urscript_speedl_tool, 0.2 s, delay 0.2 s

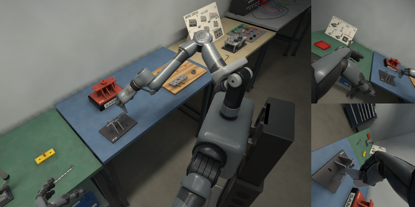R -218 786 798, -42 84 33, -66 -3 -75, 0, tips 17 38 123, 24 54 124, 6 54 124, -14 43 57. L -323 647 272, 27 50 82, 96 -9 -26, 96, tips 17 13 122, 29 -106 123, 6 -107 125, -18 -107 121. Base. Camera 954, -3 70 71, 100 4 0

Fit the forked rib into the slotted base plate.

speedl(in_tool([0.030, 0.001, 0.048, -0.05, -0.01, -0.01]), a=5) # right
rq_move(254) # right
set_thumb([0.000, 0.000, 0.000]) # right
set_index([0.000, 0.000, 0.000]) # right
set_middle([0.000, 0.000, 0.000]) # right
set_ring([0.000, 0.000, 0.000]) # right
speedl(in_tool([0.000, 0.000, 0.000, 0.00, 0.00, 0.00]), a=5) # left
rq_move(0) # left
set_thumb([0.000, 0.000, 0.000]) # left
set_index([0.000, 0.000, 0.000]) # left
set_middle([0.000, 0.000, 0.000]) # left
set_ring([0.000, 0.000, 0.000]) # left
set_base([0.000, 0.000, 0.00])
